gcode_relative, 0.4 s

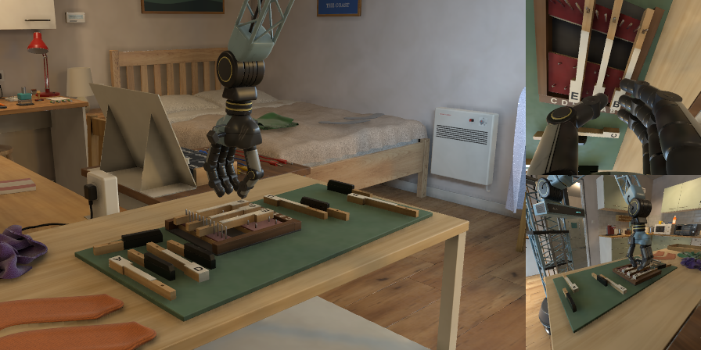R 827 -6 94, 8 -2 -100, 98 -17 8, 18, tips 0 -21 175, 30 19 178, 0 19 178, -30 19 178. Camera 144 1132 473, 46 -85 -26, -88 -47 0

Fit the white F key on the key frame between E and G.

G91 G1 X-82.5 Y-67.1 Z0.9 A0.0 B0.0 C22.8 S18.0
